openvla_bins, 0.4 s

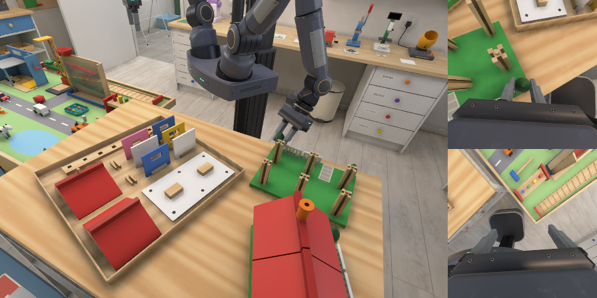R -411 -573 1105, -4 76 65, -49 -58 65, 110. L 197 -30 848, -47 81 36, -50 -58 64, 30. Base. Camera 1345, 4 -76 -65

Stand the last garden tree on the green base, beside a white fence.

128 128 128 128 128 128 255 129 131 132 128 127 129 0 128 128 128
